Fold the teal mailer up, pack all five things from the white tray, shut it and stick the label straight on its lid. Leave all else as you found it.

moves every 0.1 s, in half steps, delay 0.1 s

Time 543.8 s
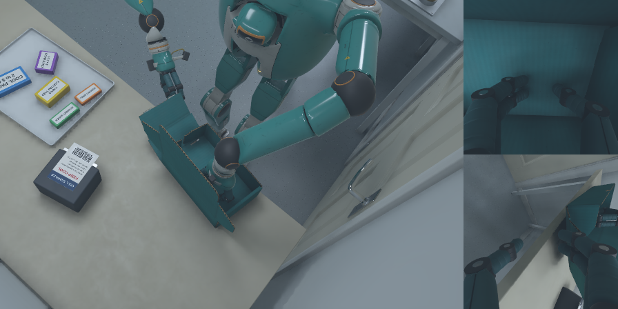C563 R500769422534567434531426441052t500465646i512534647m488534647e444680504 L534774355500600499563499423035t500526646i512474647m488475647e591671373

R500464453507492504500
R503470453507490504500i500502500
R505474454505490503500 Lm500499500
R505476456505490503500
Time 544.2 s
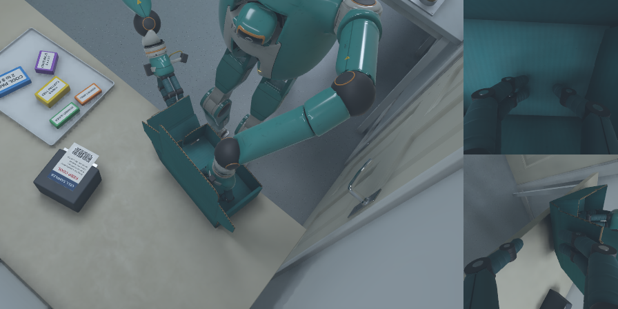C563 R501761412537571440538429440052t500465646i512533646m488534647e451667492 L534774355500600499563499423035t500526646i512474647m488475647e591671373

R505484456505490503500i500502500
R505490456503488502500i500503500 Li500494502
R507494458503486502500
R505494461505488503500 Lt500503500
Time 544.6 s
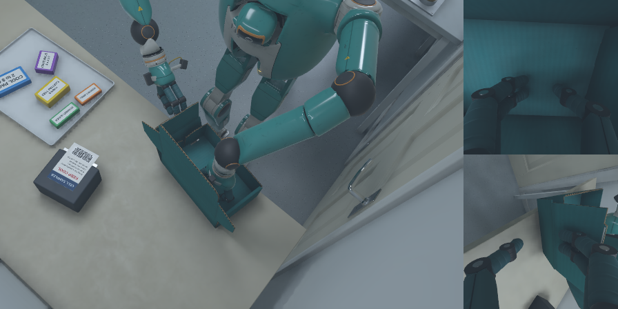C563 R502758404541573445544432442053t500465646i512534646m488534647e459661482 L534774355500600499563499423035t500526646i512474647m488475647e591671373

R504496474
Li500495502
R499502497
Ri500501501
